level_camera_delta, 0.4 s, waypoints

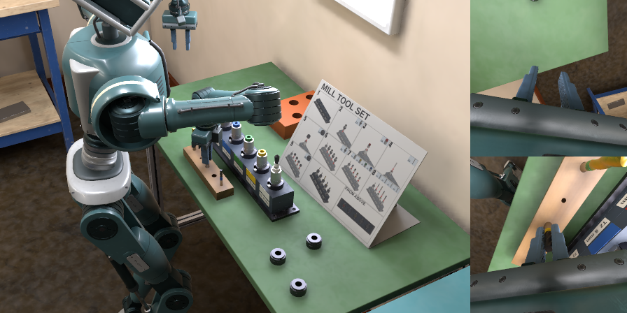R -85 1132 1452, 0 100 1, 35 0 94, 11. L -185 987 1893, -1 100 0, -100 -1 9, 34. Base. Camera 2014, 0 61 79, 100 0 0

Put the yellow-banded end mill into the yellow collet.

R505461498499500500489 L500500500500500500500
